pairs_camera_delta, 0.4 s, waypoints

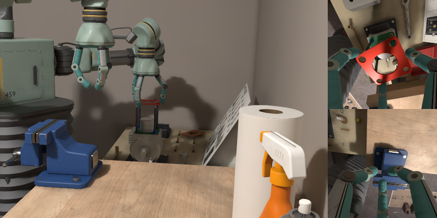R -171 -65 993, -3 98 20, -47 17 -86, 22, tips 0 -19 146, 16 10 147, -16 10 146. L -64 -30 1389, -2 98 21, 99 -1 16, 98, tips 0 58 147, 50 -28 147, -49 -27 147. Base. Camera 494, 3 -98 -21

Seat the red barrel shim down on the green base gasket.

R: position x=+0 y=+0 z=+0 grip=+1 thumb thumb_x=+0 thumb_y=+0 thumb_z=+0 index index_x=-1 index_y=+0 index_z=+0 middle middle_x=+0 middle_y=+0 middle_z=+0 | L: position x=+0 y=+0 z=+0 grip=-20 thumb thumb_x=+0 thumb_y=-10 thumb_z=-1 index index_x=-19 index_y=+9 index_z=-1 middle middle_x=+19 middle_y=+10 middle_z=-2 | base forward=+0 left=+0 turn_left=+0.0
